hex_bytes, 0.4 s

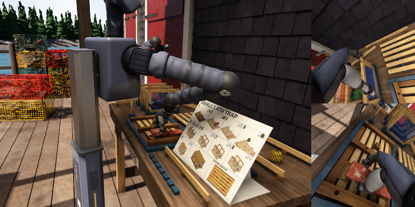R 28 483 1170, -6 100 -7, -32 4 95, 45, tips 15 16 124, 23 76 125, 6 76 125, -10 43 56, -22 42 51. L 94 213 1558, 0 100 0, -83 0 -56, 96, tips 15 12 123, 23 -106 124, 6 -106 125, -10 -40 67, -22 -39 59. Base. Camera 545, 0 27 96, 100 -2 0

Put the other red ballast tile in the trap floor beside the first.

8408138458057FB7B9B06800800800800800800800800800800800800800800800800800800800800800000800800800800800800800800800800800800800800800800800800
